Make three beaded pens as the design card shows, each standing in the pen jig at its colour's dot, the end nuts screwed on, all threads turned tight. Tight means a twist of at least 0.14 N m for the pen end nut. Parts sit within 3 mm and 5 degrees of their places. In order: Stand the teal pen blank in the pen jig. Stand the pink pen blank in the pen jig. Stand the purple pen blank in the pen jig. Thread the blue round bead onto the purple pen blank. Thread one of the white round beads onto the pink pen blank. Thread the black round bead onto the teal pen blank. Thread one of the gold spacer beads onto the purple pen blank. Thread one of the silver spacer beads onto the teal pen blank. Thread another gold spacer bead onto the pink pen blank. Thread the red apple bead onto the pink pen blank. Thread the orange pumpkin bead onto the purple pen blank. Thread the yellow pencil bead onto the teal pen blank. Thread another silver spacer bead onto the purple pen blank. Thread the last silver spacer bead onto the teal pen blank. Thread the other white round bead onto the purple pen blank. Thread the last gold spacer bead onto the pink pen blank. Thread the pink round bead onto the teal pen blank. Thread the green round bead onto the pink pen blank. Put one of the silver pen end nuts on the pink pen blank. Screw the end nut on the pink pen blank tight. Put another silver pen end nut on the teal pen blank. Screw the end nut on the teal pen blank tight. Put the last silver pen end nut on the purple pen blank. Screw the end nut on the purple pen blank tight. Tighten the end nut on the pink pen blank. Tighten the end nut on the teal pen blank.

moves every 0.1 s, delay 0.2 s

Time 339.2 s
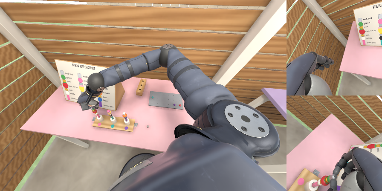C552 R433615323501600500400501510002t518534606i518557608m507544566r491540559l479539553e530554352 L375544267500600500556500417096t515512623i521394624m504394625r487393622l472396602e376542183 E466552

Rt500503499i500497499
Rt500500499i500499500m500500501r500499501l500499501
Rt500498500i500501500
Rt500497500i500503500
Rt500496500i500504499
Rt500494500i499507499m500500503r500500502l500500501
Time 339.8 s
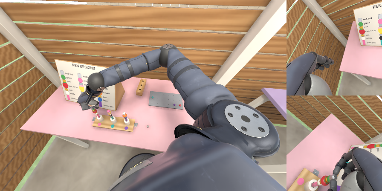C552 R433615323501600500400501510005t518532606i518559608m507544565r491540558l479539553e530554352 L375544267500600500556500417096t515512623i521394624m504394625r487393622l472396602e376542183 E466552

Rt500497500m500500506r500500503l500500503
Rt500499500m500500506r500499504
R500498500t500501500m500500505r500500502
R500494500m500500503r500500502l500500502
R500488500m500500502r500500502
